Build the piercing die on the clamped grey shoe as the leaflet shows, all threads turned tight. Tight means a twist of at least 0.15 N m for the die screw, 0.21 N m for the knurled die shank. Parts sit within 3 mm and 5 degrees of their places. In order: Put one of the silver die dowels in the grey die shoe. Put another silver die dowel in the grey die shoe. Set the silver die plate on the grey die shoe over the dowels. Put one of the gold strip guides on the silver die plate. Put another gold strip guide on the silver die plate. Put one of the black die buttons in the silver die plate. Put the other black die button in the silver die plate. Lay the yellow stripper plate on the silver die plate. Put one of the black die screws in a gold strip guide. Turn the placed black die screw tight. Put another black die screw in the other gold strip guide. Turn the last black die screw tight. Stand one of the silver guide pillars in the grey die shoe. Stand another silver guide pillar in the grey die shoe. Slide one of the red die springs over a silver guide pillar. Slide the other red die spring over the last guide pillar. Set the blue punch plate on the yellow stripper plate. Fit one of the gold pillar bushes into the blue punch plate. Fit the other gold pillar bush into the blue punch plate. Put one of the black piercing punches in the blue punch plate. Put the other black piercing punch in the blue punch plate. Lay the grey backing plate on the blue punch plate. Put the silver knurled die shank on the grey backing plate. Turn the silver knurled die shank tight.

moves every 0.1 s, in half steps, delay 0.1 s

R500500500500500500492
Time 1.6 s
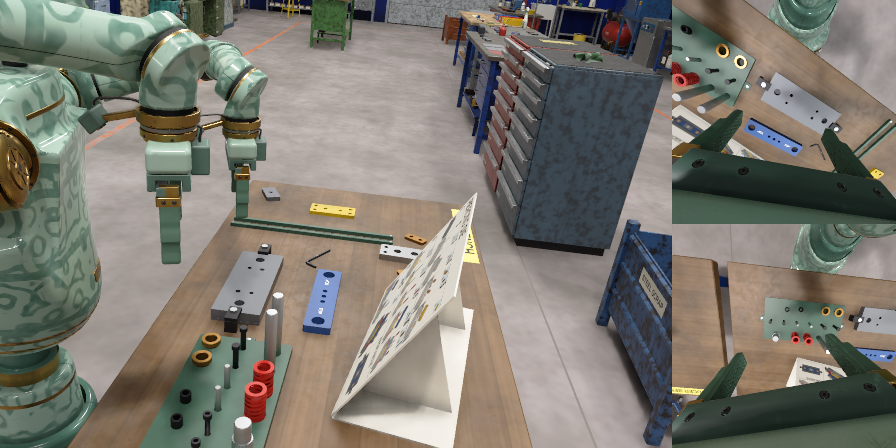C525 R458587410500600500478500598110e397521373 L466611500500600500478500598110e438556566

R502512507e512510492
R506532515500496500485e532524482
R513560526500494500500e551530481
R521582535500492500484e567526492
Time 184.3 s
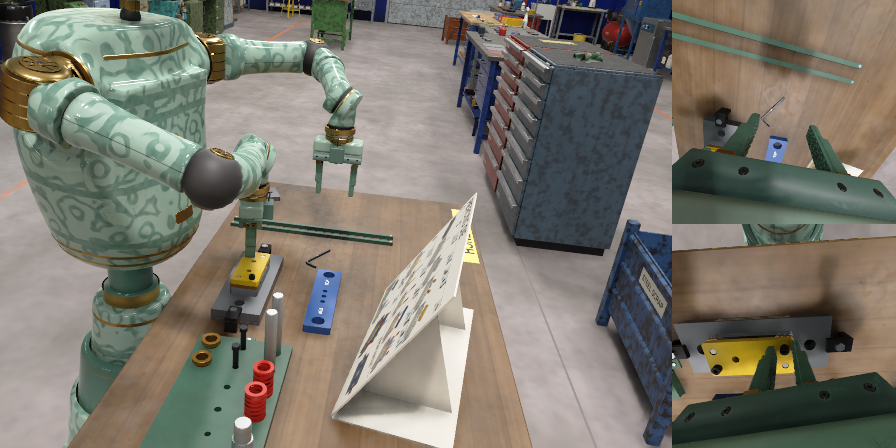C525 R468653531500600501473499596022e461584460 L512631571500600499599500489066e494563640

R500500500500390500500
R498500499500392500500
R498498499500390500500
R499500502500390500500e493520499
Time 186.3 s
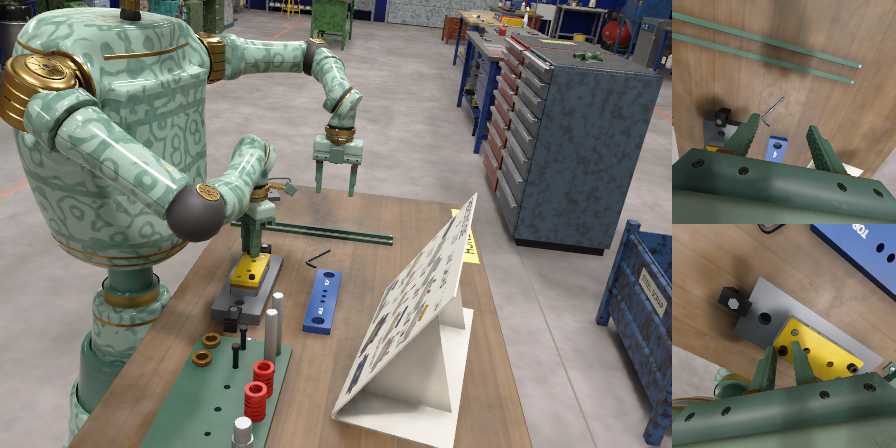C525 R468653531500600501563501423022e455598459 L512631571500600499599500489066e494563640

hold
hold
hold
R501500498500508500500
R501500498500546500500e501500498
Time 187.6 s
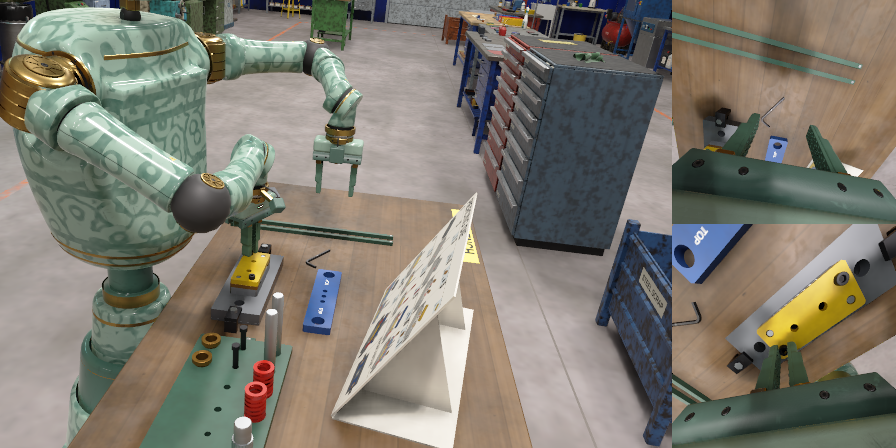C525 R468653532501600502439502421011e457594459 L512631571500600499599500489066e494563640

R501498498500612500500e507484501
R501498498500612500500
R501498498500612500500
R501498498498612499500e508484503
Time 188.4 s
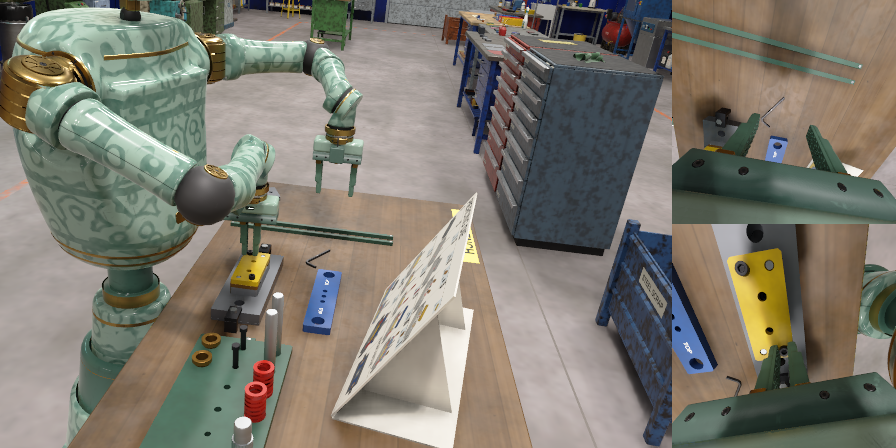C525 R468653531500600502400500496012e458591459 L512631571500600499599500489066e494563640

hold
R500500500500546500500
R500500500500592500500
R500498500500610500500
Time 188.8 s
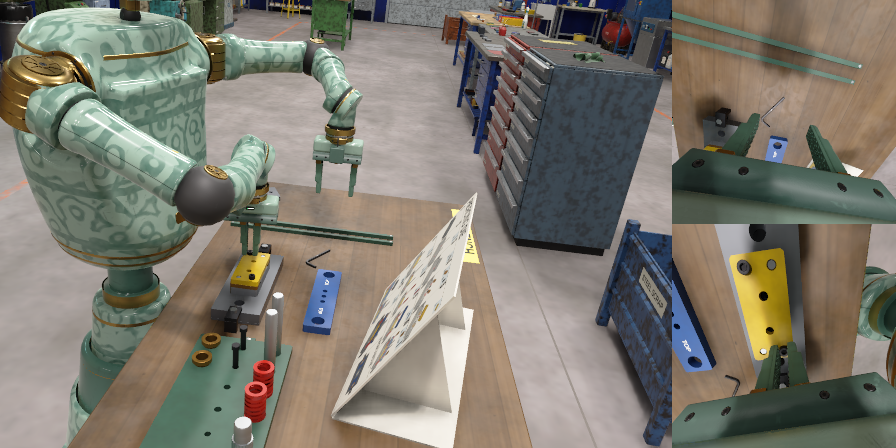C525 R468653531500600501402500518012e459589459 L512631571500600499599500489066e494563640

R500498500500612500500e506488502
R500498500500612500500
R502498501500604500500
R500498500500566500500
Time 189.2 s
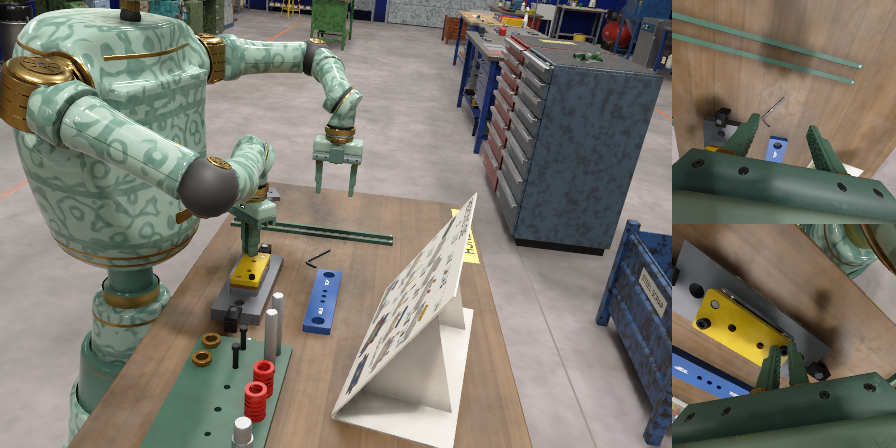C525 R467653531500600501446499584012e460586460 L512631571500600499599500489066e494563640

R500498500500526500500
hold
hold
R498498499500500500510
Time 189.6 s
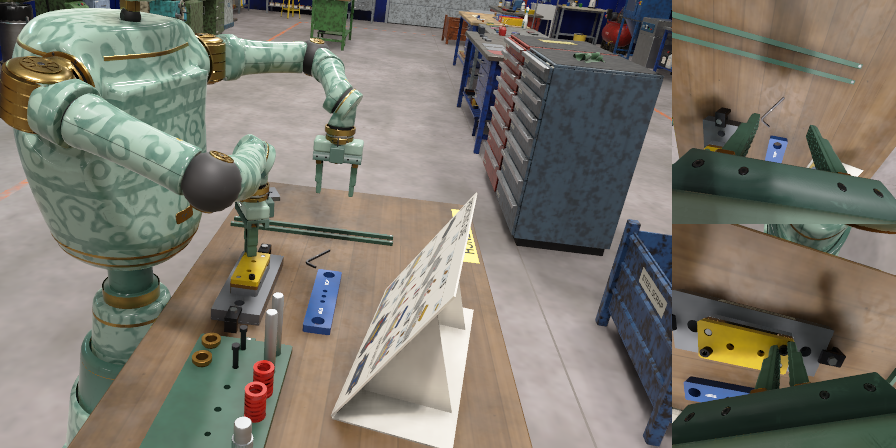C525 R468653531500600501463499593012e461585460 L512631571500600499599500489066e494563640

hold
hold
hold
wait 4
R500478497
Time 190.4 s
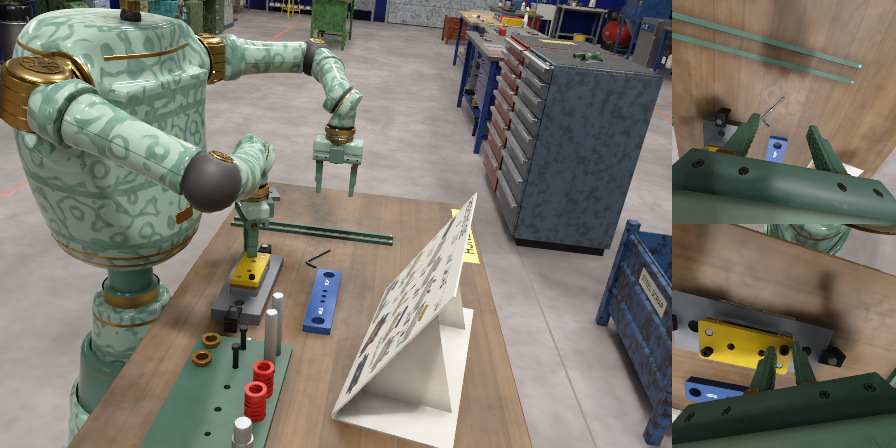C525 R468653531500600501463499593022e461585460 L512631571500600499599500489066e494563640

R504456488500500500503e503474487
R514450457
R520454424500498500504
R526460403
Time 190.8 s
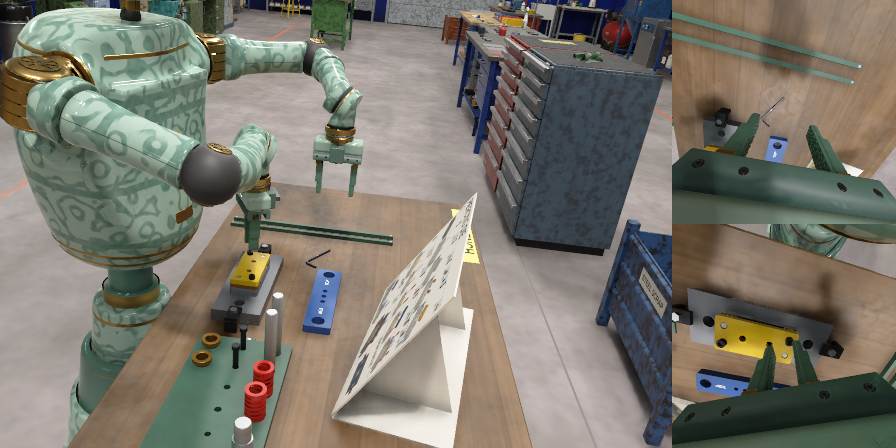C525 R470644525500600501463499593027e459578451 L512631571500600499599500489066e494563640

R528464397499498502500
R529468396
R529470396499498502505e451482423
R528470394e448486431
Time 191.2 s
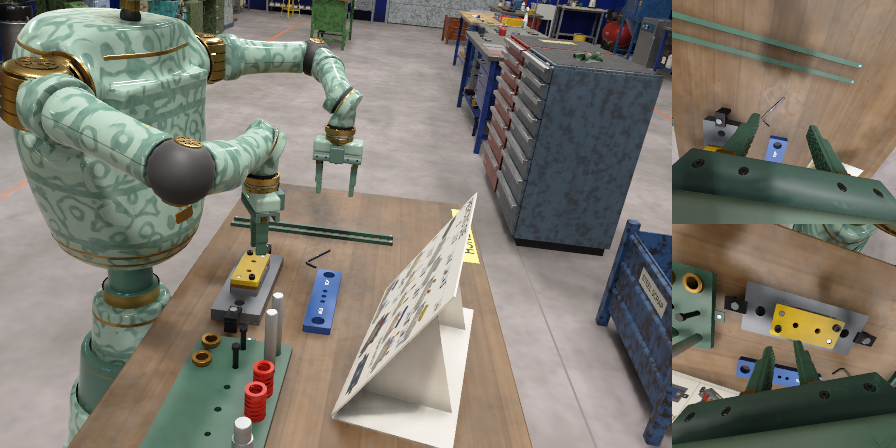C525 R476637503500600501462499592032e450573433 L512631571500600499599500489066e494563640

R528470394498498499500
R528470397498498499500
R528472397499498502506
R529474396499496502500
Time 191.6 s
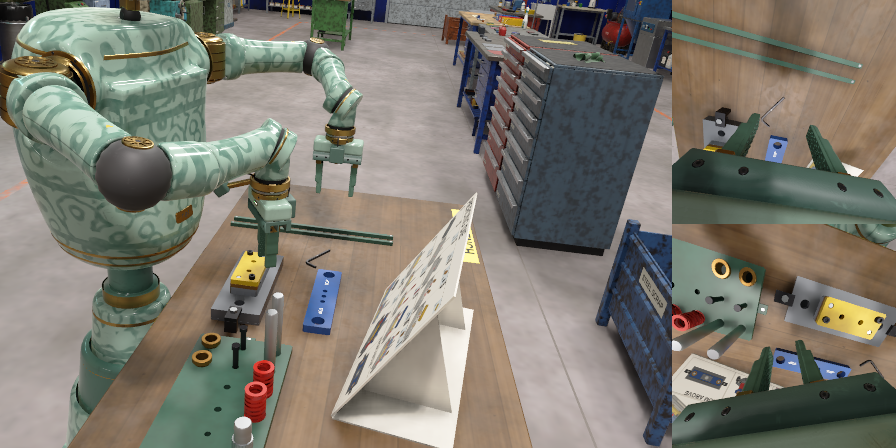C525 R482631481500600501460500592038e439569421 L512631571500600499599500489066e494563640

R528480400
R520502426
R512522456
R505522481
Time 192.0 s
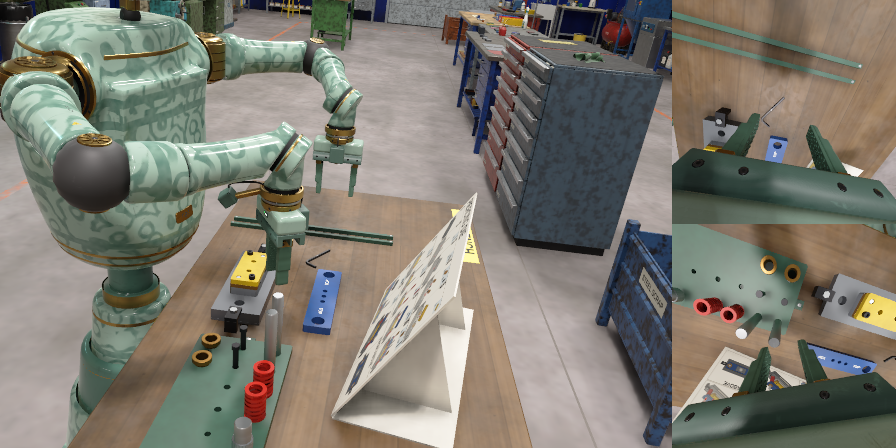C525 R488629463500600500459500591038e432570416 L512630570500600499599500489066e494563640

hold
hold
hold
hold
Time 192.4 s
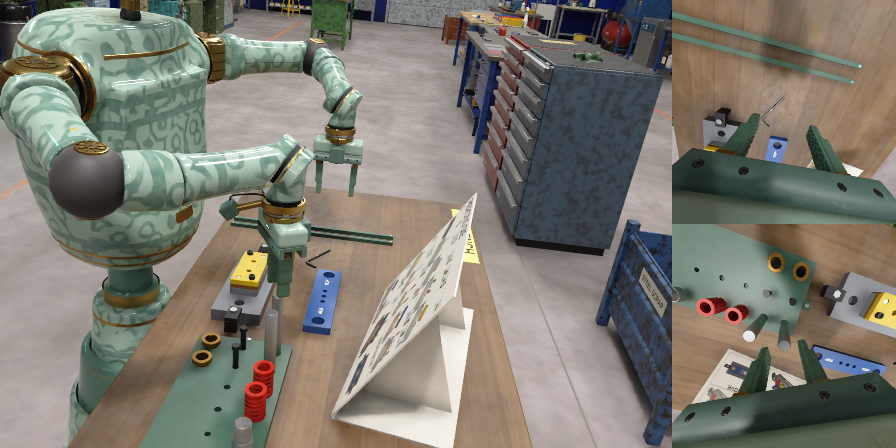C525 R488631461500600500459500591038e432570416 L512631571500600499599500489066e494563640

hold
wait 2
R500514500
R502530501
R502538501
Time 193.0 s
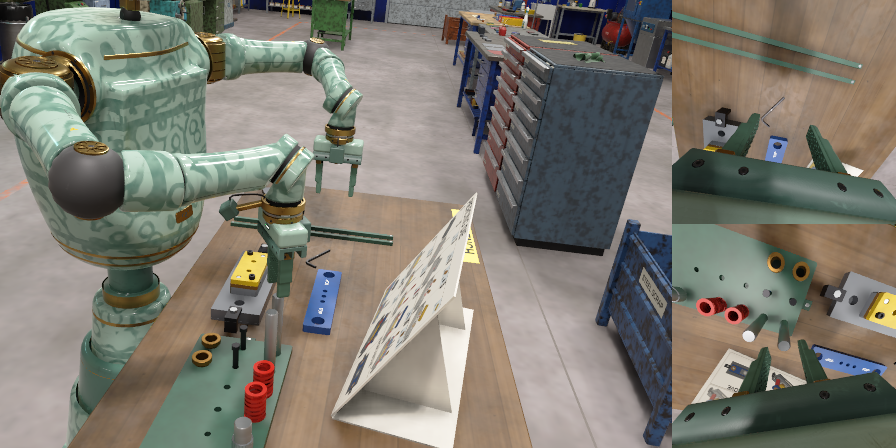C525 R488633461500600500459500591038e432572416 L512631571500600499599500489066e494563640

R500538500
R500538500
R500534500
R500520500
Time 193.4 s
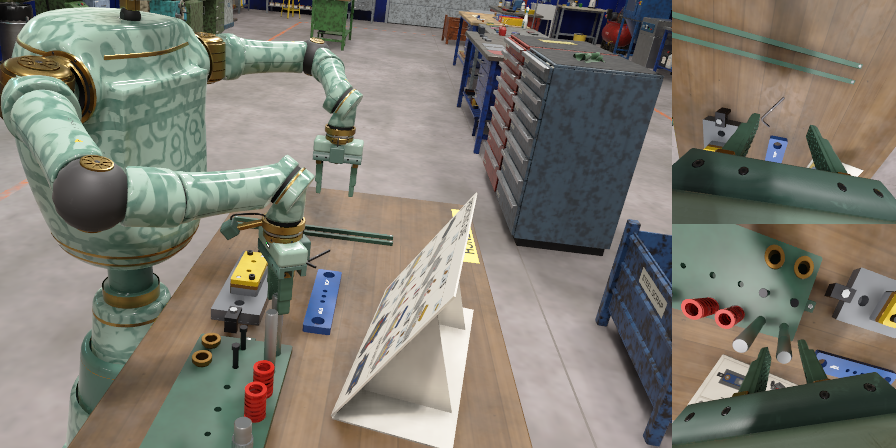C525 R489642461500600500459500591038e432577417 L512631571500600499599500489066e494563640

hold
hold
R497498500500502500462
hold
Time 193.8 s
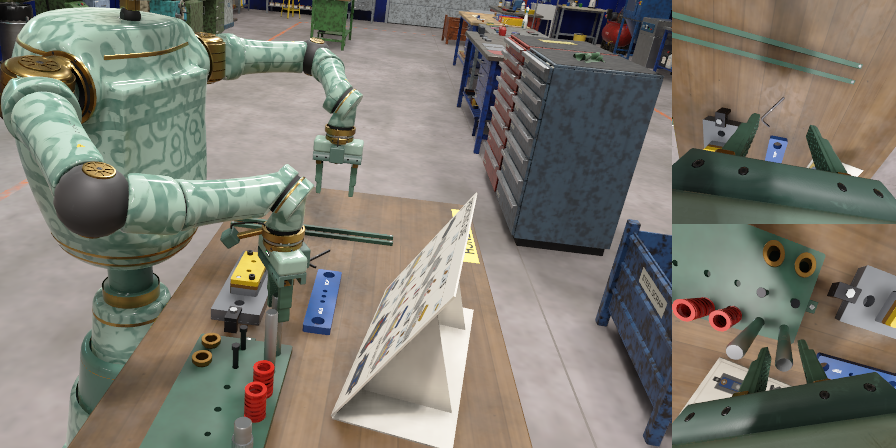C525 R489643461500600500459500591037e432577417 L512631571500600499599500489066e494563640

hold
hold
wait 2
R500482500
R498464506
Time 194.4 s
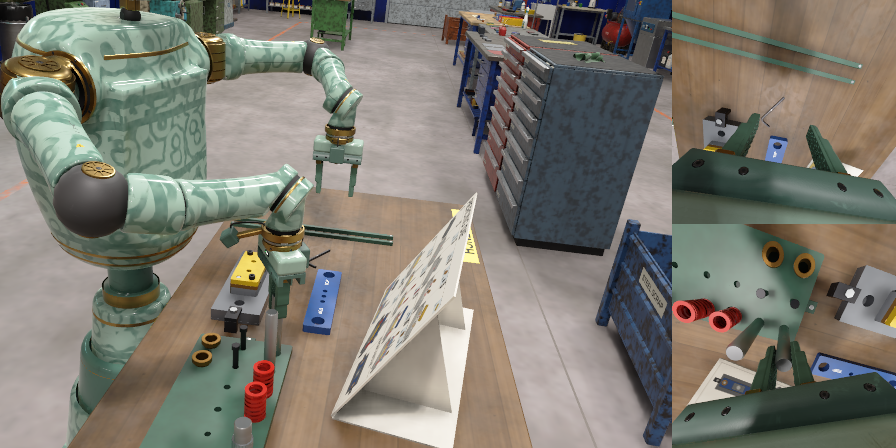C525 R488643461500600500459500591019e432577417 L512631571500600499599500489066e494563640

R485454529
R469456552498498499500
R458464569
R452476580
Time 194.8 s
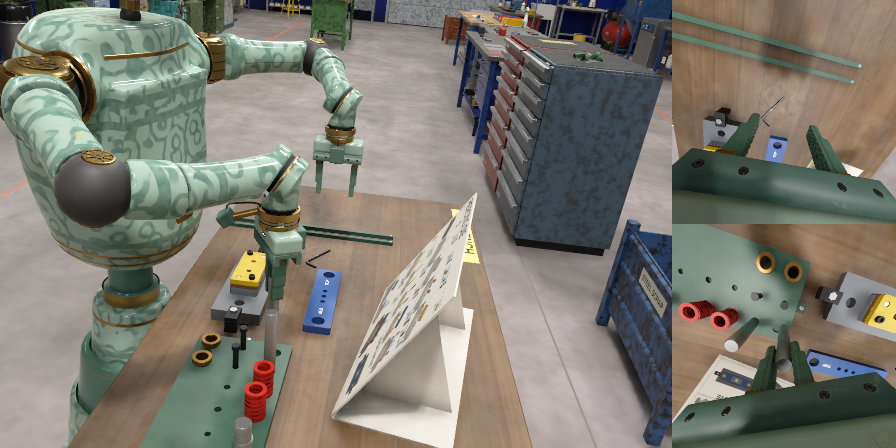C525 R484635469501600499459501591019e434571417 L512631571500600499599500489066e494563640

R450482583
R450484583500500503500e536494529
R451492581e540498534
R454500578
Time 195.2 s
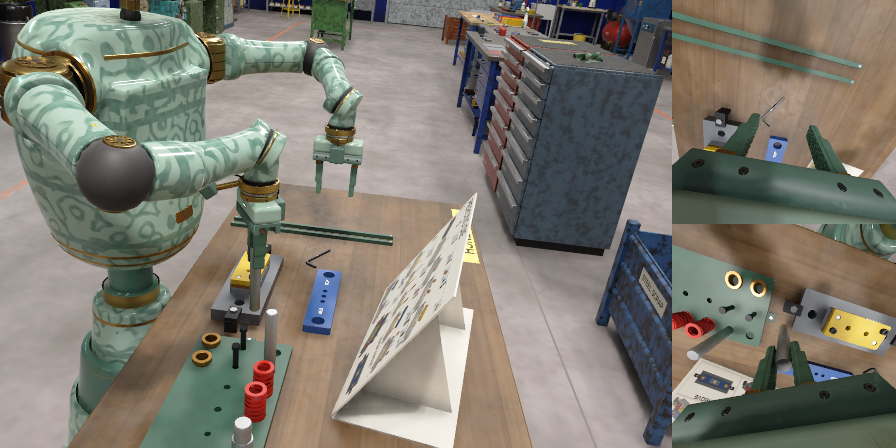C525 R474631486500600499459500591019e442570423 L512631571500600499599500489066e494563640

R468514554
R482526529
R491518511
hold
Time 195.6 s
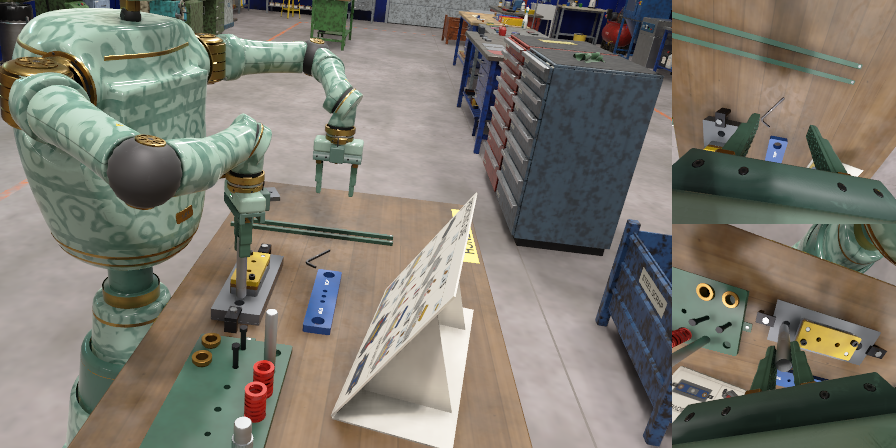C525 R468635496499600500459500591019e446572427 L512631571500600499599500489066e494563640

hold
R500498500
hold
hold
hold
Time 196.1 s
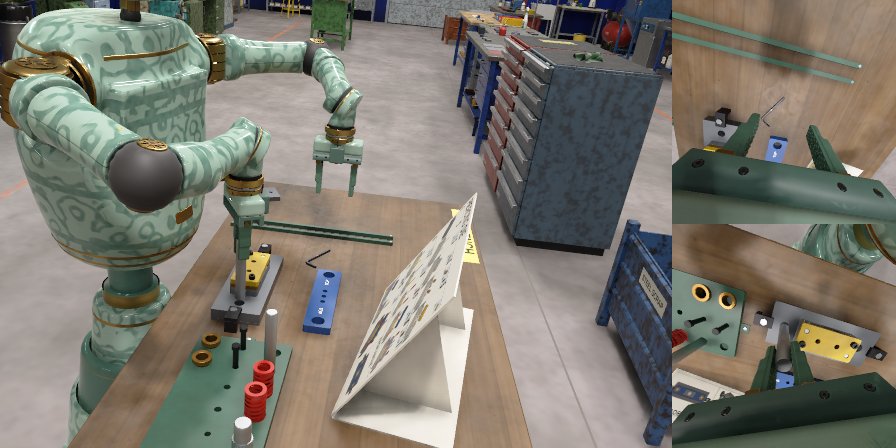C525 R468635496499600500459500591019e445572427 L513631571500600499599500489066e494563640

R497500500
R497506500
R497508500
R497508500
R497508500
